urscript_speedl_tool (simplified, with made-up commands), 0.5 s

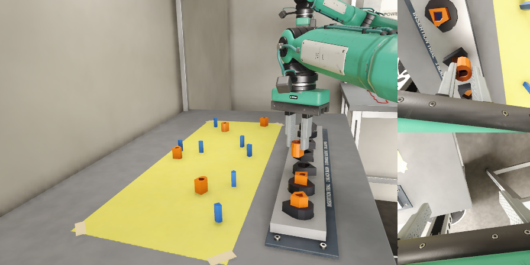R 429 59 1298, 0 100 0, 43 0 90, 110. L 208 230 637, 0 100 0, -68 0 73, 23. Base. Camera 326, -2 29 96, 100 5 0

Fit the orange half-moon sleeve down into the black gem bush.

right: speedl(in_tool([0.000, 0.000, 0.000, 0.00, 0.00, 0.00]), a=5)
right: rq_move(0)
left: speedl(in_tool([-0.016, -0.013, 0.025, -0.02, 0.00, -0.14]), a=5)
left: rq_move(254)
set_base([0.000, 0.000, 0.000])
